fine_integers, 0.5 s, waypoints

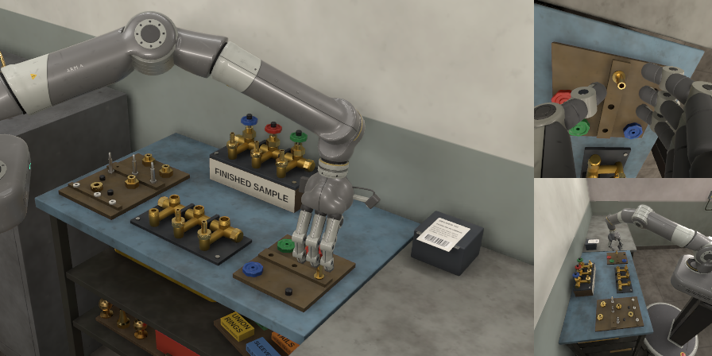R 740 -126 82, -11 -12 -99, -63 -76 16, 41, tips 0 -33 176, 30 31 178, 0 31 178, -30 30 178. Base. Camera 324 -1283 917, 22 85 -48, 97 -24 2
74031,-12612,8155,28118,-10156,-928,4112,0,-3339,17579,3034,3052,17817,0,3103,17773,-3034,3015,17788,0,0,0

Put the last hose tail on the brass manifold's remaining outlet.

74070,-12553,7142,28126,-10175,-853,1918,0,-2107,17579,3034,1820,17818,0,1976,17773,-3034,1815,17788,10,0,-11
